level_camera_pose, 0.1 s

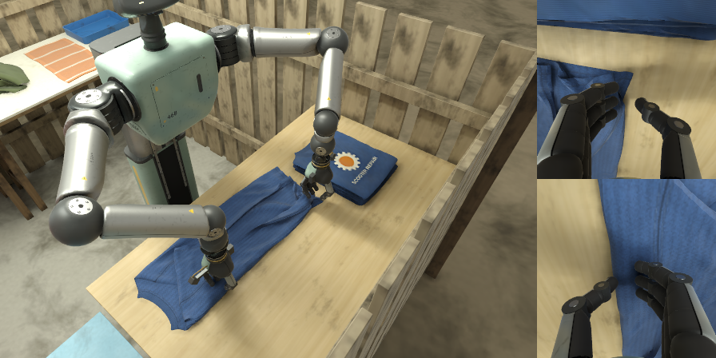R -159 1018 553, -1 100 0, -76 -1 65, 24, tips 0 -21 145, 23 20 146, 0 20 146, -23 20 147. L 154 992 874, 1 100 0, 76 0 -64, 24, tips 0 22 145, 23 -20 146, 0 -20 147, -23 -20 147. Base. Camera 1056, -1 72 69, 100 2 0
R460755388499600500424499565024t500500500i500500500m500500500r500500500 L538748469501600500576500436024t500500500i500500500m500500500r500500500 B500500500

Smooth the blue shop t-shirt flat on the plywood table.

R461757389499600501423499564024r500499500 L536748468501600500576500436024
